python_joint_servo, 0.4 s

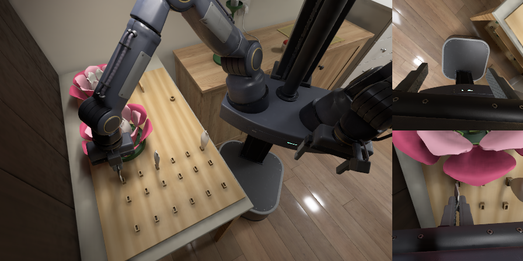R joints 17 35 -11 86 -19 45 117, 506 -442 129, 11 -9 -99, -75 65 -14, 5. L joints -32 14 -2 127 -22 51 45, 302 101 203, 0 0 -100, 0 -100 0, 100. Torso joints 570. Base. Camera 666 -121 684, -55 -22 -80, -39 92 2
right.servo_j([0.288, 0.609, -0.198, 1.496, -0.338, 0.780, 2.041])
right.gripper.move(0.005)
left.servo_j([-0.553, 0.246, -0.038, 2.223, -0.382, 0.890, 0.791])
left.gripper.move(0.100)
torso.move(0.570)
base.move(0.000, 0.000, 0.000)

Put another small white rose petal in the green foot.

right.servo_j([0.330, 0.478, -0.102, 1.433, -0.334, 0.996, 1.660])
right.gripper.move(0.006)
